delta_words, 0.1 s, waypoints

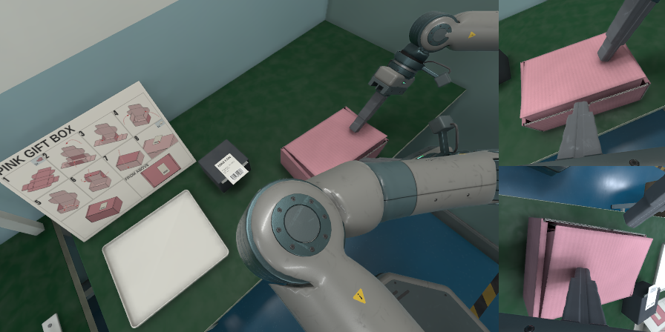R 239 570 422, -46 84 -30, -70 -55 -46, 0. L 234 557 295, -34 77 54, 90 10 42, 0. Base. Camera 1441, -10 87 48, 99 12 0

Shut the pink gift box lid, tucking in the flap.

R left 1 down 16 near 1 tipaway 0 L left 77 up 15 near 40 tipnear 16 cw 22 tipleft 8 B500500500
